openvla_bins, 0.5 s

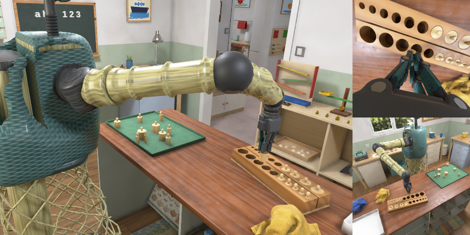R 392 132 1285, -5 93 36, 43 34 -84, 5. Base. Camera 727, 3 -93 -36

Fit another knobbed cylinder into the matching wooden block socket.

155 158 97 128 128 128 0 128 128 128
